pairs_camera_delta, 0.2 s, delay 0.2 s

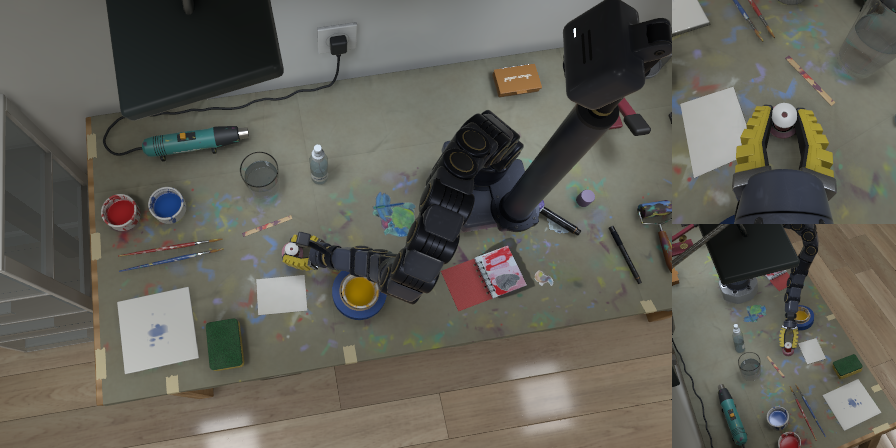R -85 55 1233, -76 -9 64, 36 -88 31, 23. Camera 1227, 0 -31 -95

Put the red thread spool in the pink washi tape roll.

position x=+0 y=+0 z=+0 rotation rx=+0.0 ry=+0.0 rz=+0.0 grip=+32
